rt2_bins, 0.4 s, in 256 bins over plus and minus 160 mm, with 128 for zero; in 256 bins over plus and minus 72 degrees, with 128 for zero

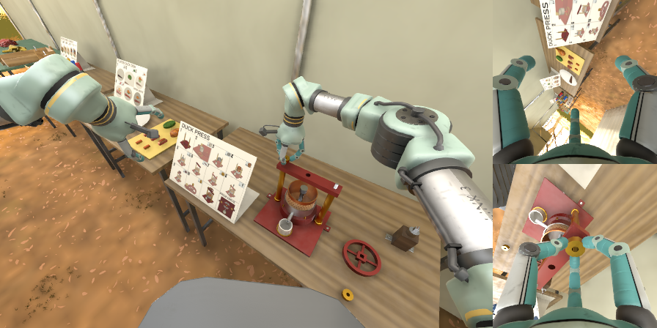R 638 -82 266, 0 0 -100, 91 -41 0, 25, tips 0 -20 146, 19 10 146, -17 9 145. L 509 343 442, 64 18 -74, -71 -22 -67, 130, tips 0 74 147, 63 -36 147, -63 -36 147. Base. Head 6 44. Camera 109 10 737, 71 7 -70, 10 -100 0

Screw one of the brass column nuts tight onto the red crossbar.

0 128 128 123 129 128 87 237 128 128 128 128 128 128 128 128 128 128 128 128 128 128 128 20 128 128 128 128 128 128 128 128 128 128 128 128 128 128
